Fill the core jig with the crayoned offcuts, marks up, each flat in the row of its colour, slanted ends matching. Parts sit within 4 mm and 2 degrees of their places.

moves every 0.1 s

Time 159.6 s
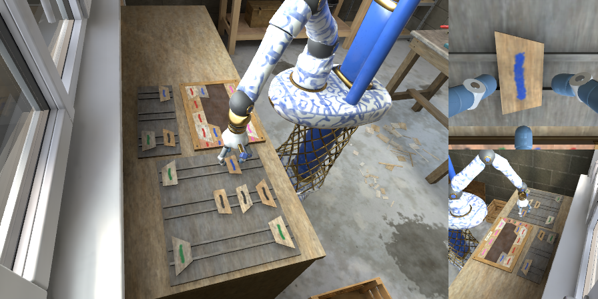C549 R522687403501600500404501527059t500464647i532519647m466520647e557560439

R501503501
R502505501
R502506501
R501506501
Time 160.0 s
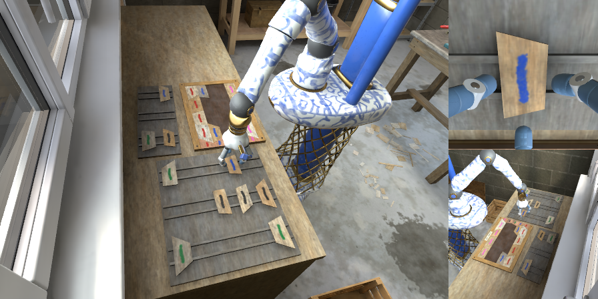C549 R522689403501600500404501527059t500464647i532519647m466520647e557561438

R501507501
R501507501501500499500
R500506500
R500505500500500500500
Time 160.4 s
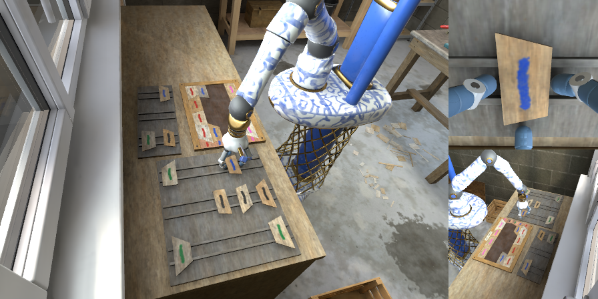C549 R522692403502600500404502527059t500464647i532519647m466520647e555563437

hold
hold
Rm500499500
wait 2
Rt500504500i497498500
hold
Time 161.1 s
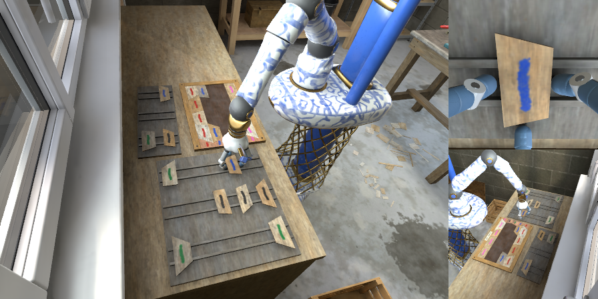C549 R523692403501600500404501527058t500465647i532518647m466520647e555563437

hold
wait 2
Rt500502499i498498500
hold
Rt500502499i497497500
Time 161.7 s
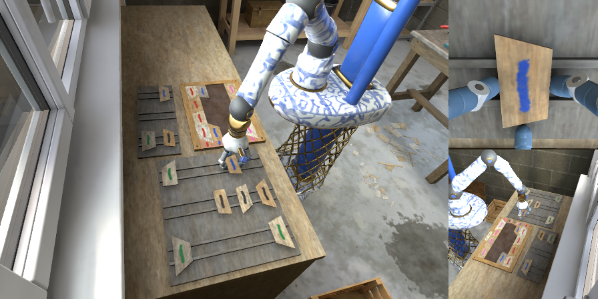C549 R523692403501600500404501527055t500468646i530517647m466520647e555563437

Rt500502499
Ri497497499
hold
hold
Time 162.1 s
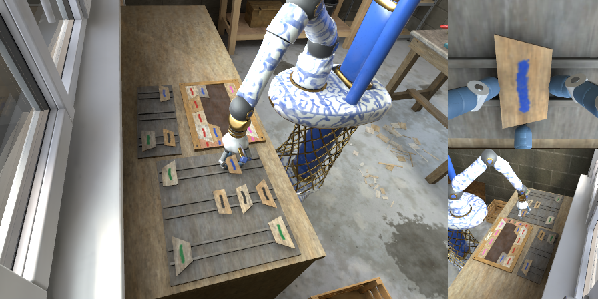C549 R523692403501600500404501527054t500468646i529517647m466519647e555563437

R500497500
R500493500
R500488500
R500485500
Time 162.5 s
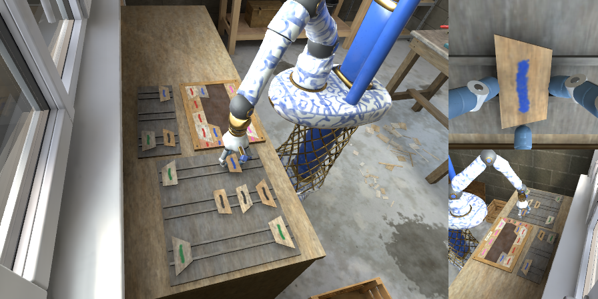C549 R523690403501600500404501527054t500468646i529517647m466519647e556562438

R500490500
R499496500
hold
hold
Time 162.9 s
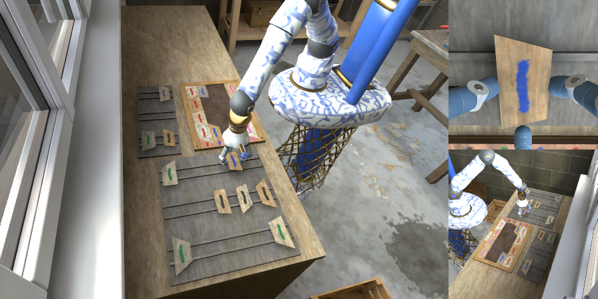C549 R522687403501600500404501527054t500468646i529517647m466519647e557560439

R499496504500496500500
R498492509499491500500
R495489515498484500500
R493490521498477500500
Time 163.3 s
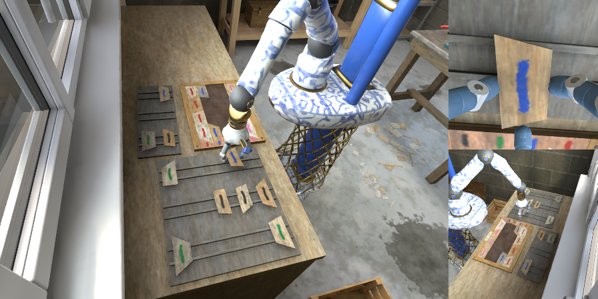C549 R522685406501600499401501515054t500468646i529517647m466519647e556557443

R490494526498470500500
R489498530497466501500
R489500532496464501500
R489500533496464501500
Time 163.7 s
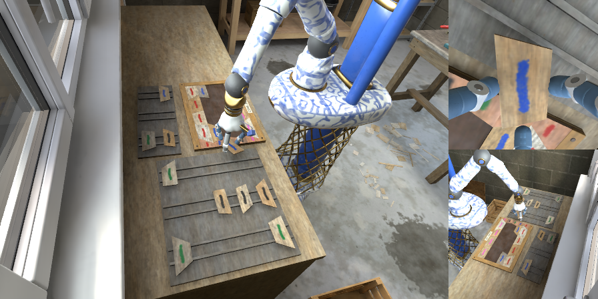C549 R518683418501600495405500469054t500468646i529517647m466519647e550554456

R489500532497464502500
R489500532497464502500
R489500532497464502500
R489500533497464503500
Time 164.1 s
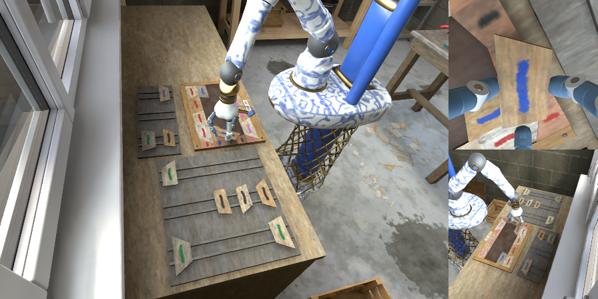C549 R514683431502600490433494426054t500468646i529517647m466519647e544553471

R489500533496464504500
R489500532496464504500e488504545
R489500532496464504500
R489500532496464505500
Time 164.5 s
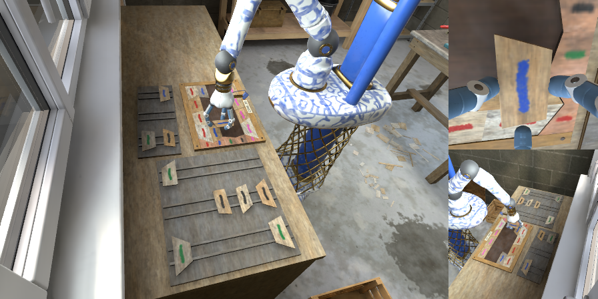C549 R510683445503599486479486403054t500468646i529517647m466519647e540554489

R489500532496464505500
R489500532496464505500
R488500532496465506500
R489500533496465507500
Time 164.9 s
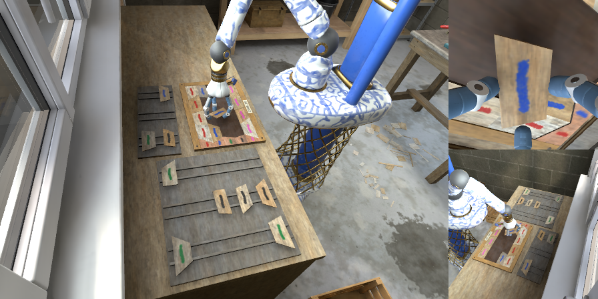C549 R506683458503598481531481407054t500468646i529517647m466519647e540558507

R489500532496464507500
R489500532496464507500
R489501532496465508500
R490502531496466508500
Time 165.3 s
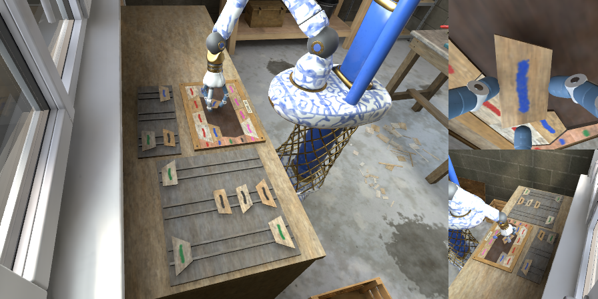C549 R502683471503597477574482435054t500468646i529517647m466519647e542565526

R491505528496469507500
R492508524497473506500
R494508518498480505500
R496506511498487504500
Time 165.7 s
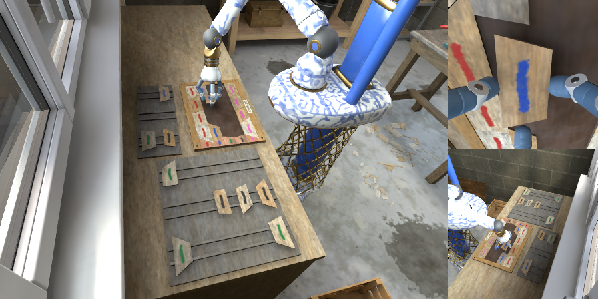C549 R499686481504596474594488469054t500468646i529517647m466519647e545574538

R498503505499494502500
R499501502500498501500
hold
hold
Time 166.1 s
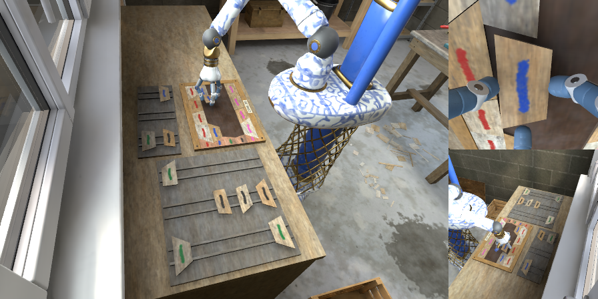C549 R499687483504596473596489475054t500468646i529517647m466519647e546575540

hold
R498503498
R496505496
R496506496500499500500
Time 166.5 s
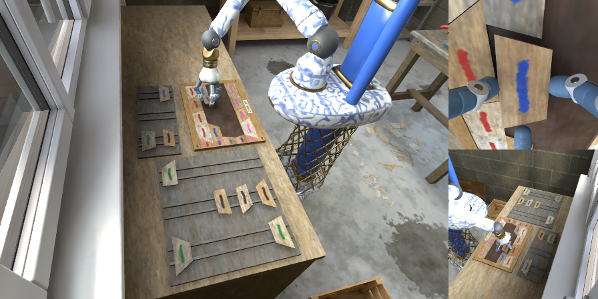C549 R498688482504596473596489475054t500468646i529517647m466519647e545576539

R497506498
R499505500
R500504500
hold
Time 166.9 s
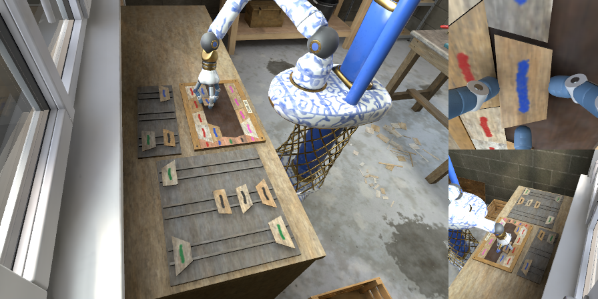C549 R497690482504596473596489476054t500468646i529517647m466519647e543578539

hold
hold
Rt500493501i506503500m492505500
Rt500490501i509505500
Rt500490501i509506500
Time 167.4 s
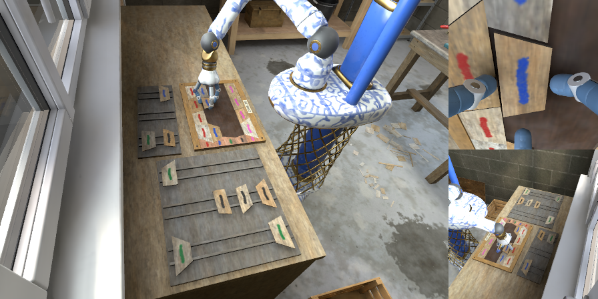C549 R497690482504596473596489476065t500462647i533519647m461523647e543578539

Rt500499500i502501500
Rt500504500i497498500
Rt500506500
hold
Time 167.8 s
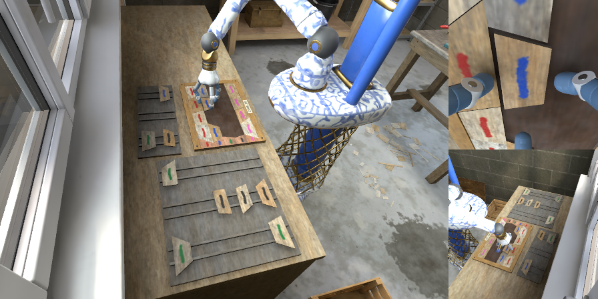C549 R497690482504596473596489476068t500462647i534520647m458524647e543578539

hold
hold
hold
R501502499508500504500
R501504497516501508500
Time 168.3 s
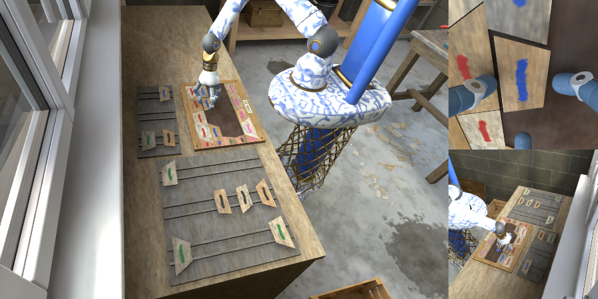C549 R497691482501598480597494475066t500464647i533519647m458524647e542575536

R500503495519501510500
R498503498518501509500t500500499
R493502504512500506500i499499500
R489501508
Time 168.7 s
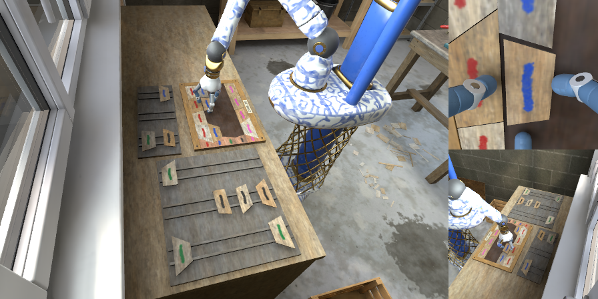C549 R495692483491600501596509474065t500465646i532519647m458524647e538565516

R491501509i501499500
R495501506
R498501504i503499501m501499500
R499501505t500500501i503498501
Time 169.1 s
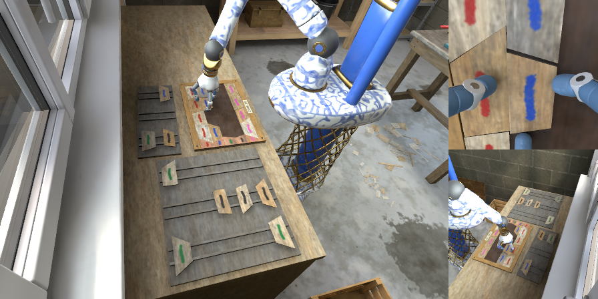C549 R494692485491600501596509475066t500464646i532519647m457525647e537565517

Rm502498500
Ri504497500
R499501499m503498500
R499501497i503499501
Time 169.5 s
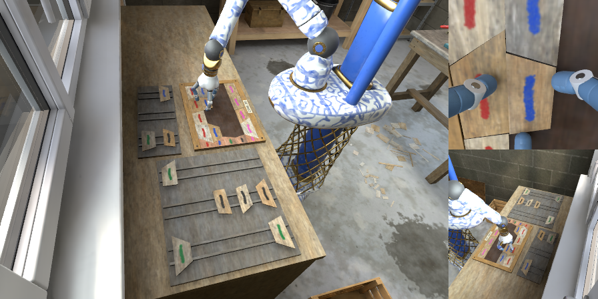C549 R494692486491600502596509474066t500464647i535517646m458524647e538565518

R501500498i501500501m503499500e500500501
R503500500i498502501e501499502
R503500501i495503500m499501500e501499501
Ri493505500m498501500e501499500
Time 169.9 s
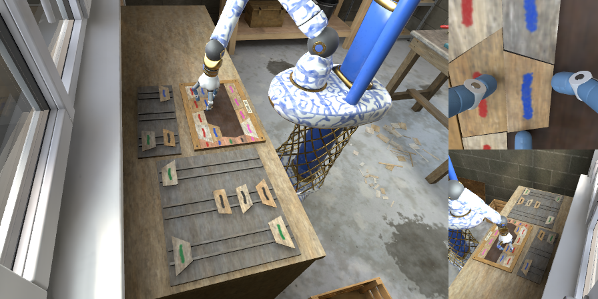C549 R494692485491600502596509475064t500464647i532519647m460524647e538565518

Ri493505499
hold
Ri500500499
Ri504497500
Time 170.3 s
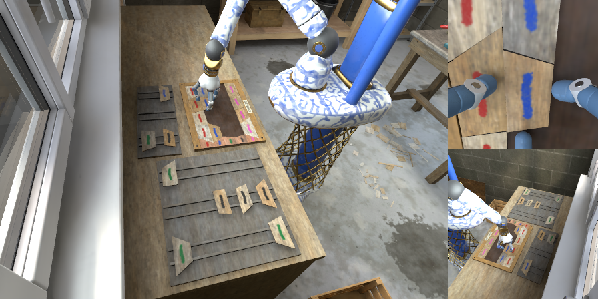C549 R494692485491600502596509475063t500464647i528522646m458524647e538565518

Ri505496500
hold
hold
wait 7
R502500492499500500500
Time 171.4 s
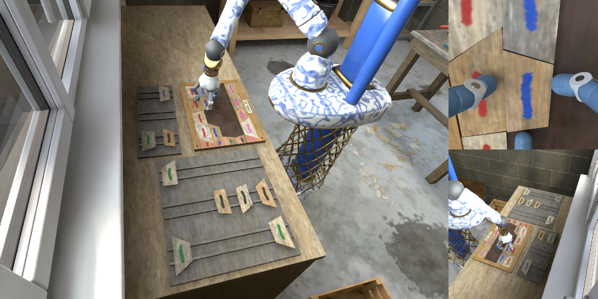C549 R495692485491600502596509475064t500464647i532519646m458524647e538565518

R503500485498500500500
R501501488
R498501495i501500501
R497501499
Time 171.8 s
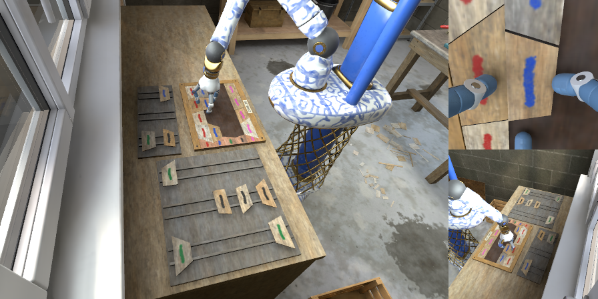C549 R495692481491600500596509474065t500464647i533519646m458524647e537565516

R499501500
R501501501i499498501
R503500502i498497501
R503500501i498497501
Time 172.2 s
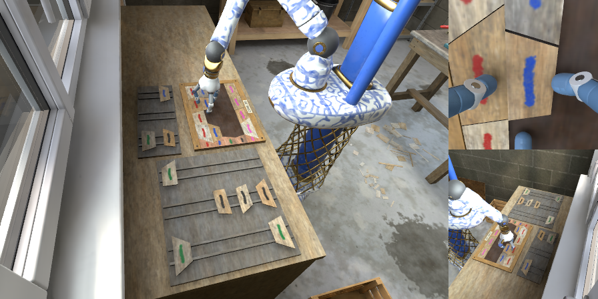C549 R495692481491600500596508474064t500464647i532518647m458524647e537565516

hold
Ri500501500
Ri501504499
R500501500i502506498
Ri503506498
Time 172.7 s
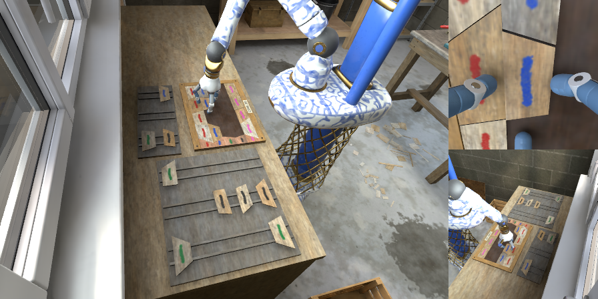C549 R496692481491600500596509474064t500464647i532519646m458524647e537565516

R500499500i504505498
R500495500i502500500
R500490500500501500500i499497501
R498486501499505500500i498496502
